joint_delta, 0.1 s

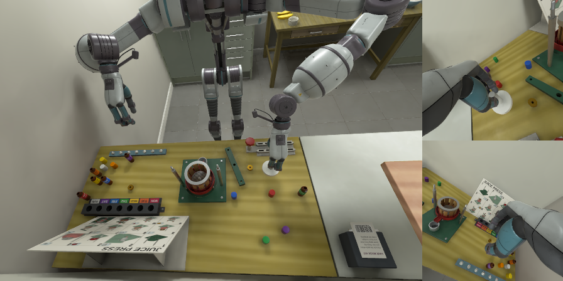R joints 40 68 -16 131 60 -89 43, 539 -351 360, 3 0 -100, 100 0 3, 41, tips 21 27 153, 34 89 154, 9 88 155. L joints 106 52 -125 114 42 -51 85, 655 218 131, 1 0 -100, -100 1 -1, 10, tips 22 -43 153, 34 -73 155, 9 -73 154. Torso joints 570. Base. Camera 1045 54 899, -55 -12 -82, -2 99 -13

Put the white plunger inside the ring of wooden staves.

R497501500499500502499499t500500500i500500500m500500500 L534497510530541467492490t501485496i498509497m500507497 B500500500
